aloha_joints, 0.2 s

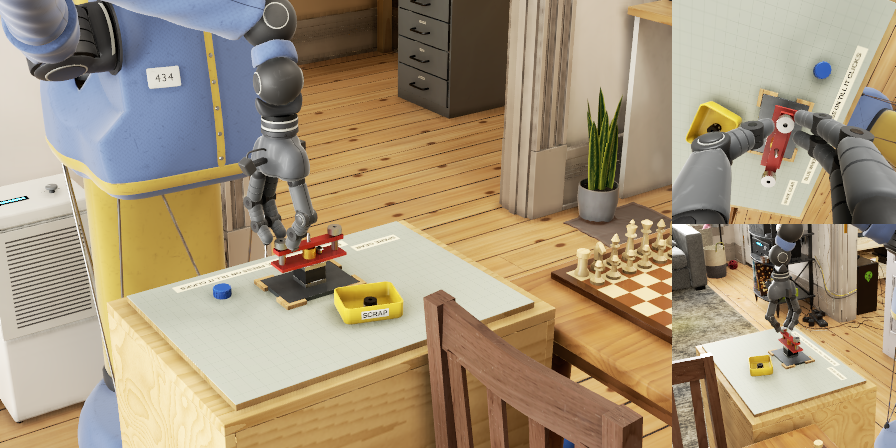R joints 125 22 -120 110 -65 25 -21, 706 -53 122, 0 -1 -100, -96 -28 0, 25, tips 0 -24 176, 15 23 178, -15 23 178. Torso joints 525. Camera 2249 -754 894, -81 42 -41, 47 88 -1
[2.186, 0.387, -2.090, 1.921, -1.143, 0.435, -0.373, 0.16, 0.000, -0.024, 0.176, 0.015, 0.023, 0.178, -0.015, 0.023, 0.178, 0.525]

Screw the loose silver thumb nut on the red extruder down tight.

[2.209, 0.376, -2.125, 1.927, -1.101, 0.443, -0.805, 0.17, 0.000, -0.025, 0.176, 0.015, 0.023, 0.178, -0.015, 0.023, 0.178, 0.526]
